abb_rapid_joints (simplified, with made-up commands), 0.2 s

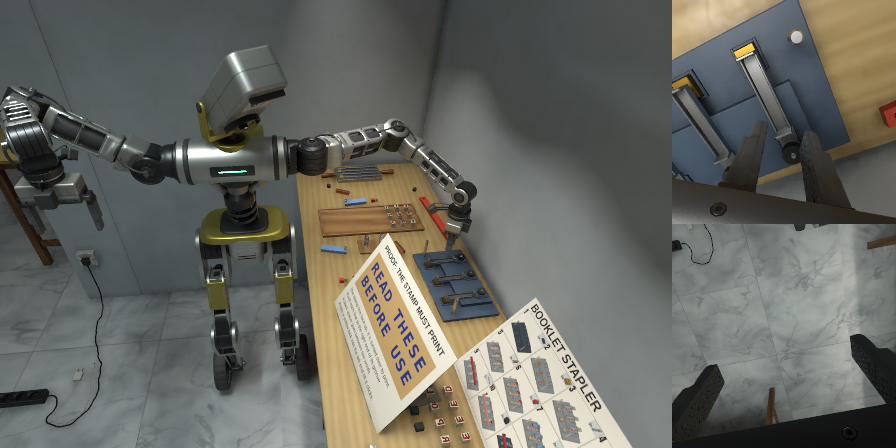R joints 3 124 20 112 130 -96 29, 317 -340 421, 0 0 -100, 0 100 0, 110. L joints 87 116 -110 78 96 -68 14, 130 684 100, 0 1 -100, -80 60 0, 30. Torso joints 462. Base. Camera 1096 109 1009, -77 14 -63, 15 99 4
T_ROB_R: MoveAbsJ [2.8,123.7,20.2,111.7,129.9,-96.0,29.2], v10, fine, tool0;
T_ROB_R: g_MoveTo 110.0;
T_ROB_L: MoveAbsJ [87.4,116.2,-110.3,78.3,95.8,-67.7,14.2], v10, fine, tool0;
T_ROB_L: g_MoveTo 29.9;
Set_torso [461.9];
Set_base [0.0,0.0,0.0];

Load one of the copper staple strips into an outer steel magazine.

T_ROB_L: MoveAbsJ [87.2,116.7,-110.1,79.1,95.7,-67.8,14.6], v20, fine, tool0;
